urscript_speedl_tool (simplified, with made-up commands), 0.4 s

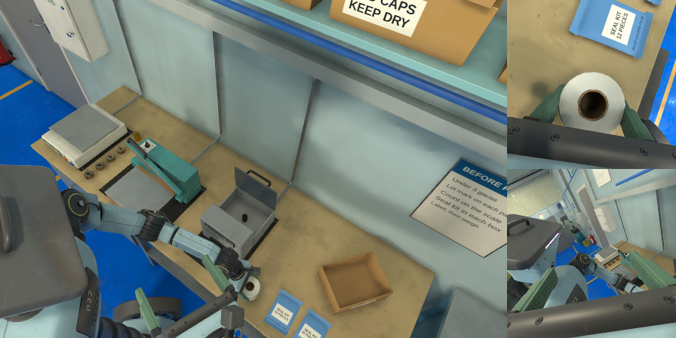R -112 559 175, -58 13 80, 81 21 55, 110. L 32 1294 373, 42 88 -20, -42 -1 -91, 75. Camera 2078, 3 81 59, 100 -3 0

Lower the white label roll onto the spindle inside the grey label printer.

right: speedl(in_tool([0.000, 0.000, 0.000, 0.00, 0.00, 0.00]), a=5)
right: rq_move(0)
left: speedl(in_tool([0.069, -0.035, -0.168, 0.00, 0.00, 0.01]), a=5)
left: rq_move(99)
